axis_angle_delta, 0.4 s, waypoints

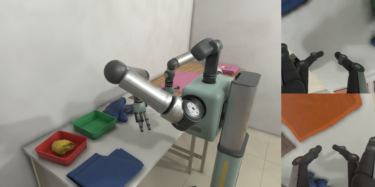R 394 -254 90, -1 0 -100, -88 48 1, 28, tips 0 -27 145, 23 103 129, 0 19 147, -23 103 129. L 405 110 109, -2 1 -100, 84 -54 -2, 30, tips 0 28 145, 23 -102 129, 0 -20 147, -23 -103 129. Base. Camera -183 941 764, 52 -75 -41, -82 -57 0

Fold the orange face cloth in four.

right position: -1.1 0.4 -0.2; rotation: 0.00 0.05 1.00 12.8; gripper: 2.1; thumb: 0.0 0.4 0.0; index: 0.0 0.0 -0.1; middle: 0.0 -0.4 -0.1; ring: 0.0 0.0 -0.1
left position: -1.5 -6.3 -1.2; rotation: 0.02 0.01 1.00 14.6; gripper: 2.3; thumb: 0.0 -0.7 0.0; index: 0.0 -0.1 0.0; middle: 0.0 0.1 0.1; ring: 0.0 0.1 0.0
base: 0.0 0.0 0.0
